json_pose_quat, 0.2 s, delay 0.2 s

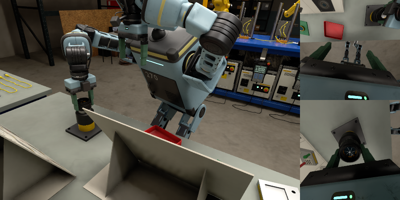R 550 -6 127, 0 0 -100, -100 -5 0, 59. L 407 144 333, 0 0 -100, 0 -100 0, 110. Base. Camera 861 711 526, -62 -64 -45, -73 69 3
{"right": {"position": [0.550, -0.006, 0.127], "rotation": [0.001, -0.726, 0.688, 0.002], "gripper": 0.059}, "left": {"position": [0.407, 0.144, 0.333], "rotation": [0.001, 1.000, 0.001, 0.000], "gripper": 0.110}, "base": [0.000, 0.000, 0.000]}

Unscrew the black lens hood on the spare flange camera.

{"right": {"position": [0.552, -0.010, 0.126], "rotation": [0.003, -0.953, 0.304, 0.002], "gripper": 0.049}, "left": {"position": [0.408, 0.144, 0.333]}}
